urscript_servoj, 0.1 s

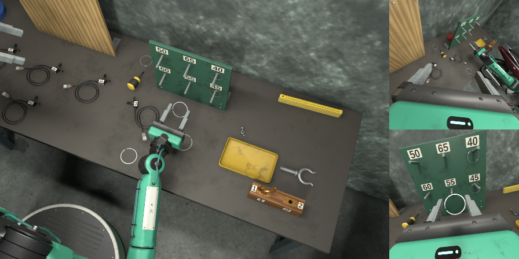R joints -1 32 -8 108 -31 -21 -119, 647 -369 142, 100 -3 -1, -3 -100 0, 54. L joints 56 31 -30 120 -108 87 20, 563 79 393, 38 -67 -64, -76 -62 20, 110. Torso joints 679. Base. Camera 163 -624 1289, 35 15 -92, 37 -93 0
servoj([-0.0233, 0.5556, -0.1481, 1.8925, -0.5331, -0.3687, -2.0795]) # right
rq_move(129) # right
servoj([0.9708, 0.5368, -0.5217, 2.0968, -1.8771, 1.5252, 0.3479]) # left
rq_move(0) # left
set_torso([0.679])
set_base([0.000, 0.000, 0.0000])

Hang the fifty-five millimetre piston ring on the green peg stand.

servoj([0.0212, 0.4782, -0.1205, 1.8137, -0.6225, -0.2552, -2.0693]) # right
rq_move(135) # right
servoj([0.9706, 0.5369, -0.5212, 2.0981, -1.8767, 1.5250, 0.3485]) # left
set_base([0.000, 0.000, 0.0001])
